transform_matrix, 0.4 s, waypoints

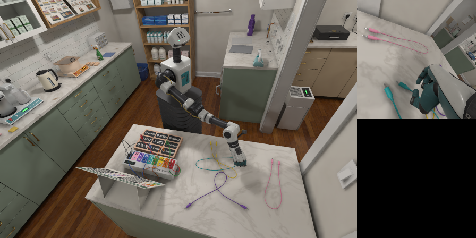R 724 -196 913, 0 0 -100, 95 -32 0, 5, tips 17 33 106, 18 62 108, 7 43 74, -10 40 66, -21 39 59. Base. Camera 957 -833 1898, -57 46 -68, 69 72 -9
matrix: 0.319 0.948 -0.002 0.724 0.948 -0.319 -0.001 -0.196 -0.002 -0.001 -1.000 0.913; gripper: 0.005; thumb: 0.017 0.033 0.106; index: 0.018 0.062 0.108; middle: 0.007 0.043 0.074; ring: -0.010 0.040 0.066; little: -0.021 0.039 0.059
base: 0.000 0.000 0.000

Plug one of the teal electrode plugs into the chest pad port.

matrix: 0.318 0.948 -0.003 0.724 0.948 -0.318 0.000 -0.188 -0.001 -0.002 -1.000 0.869; thumb: 0.017 0.032 0.107; index: 0.018 0.062 0.107
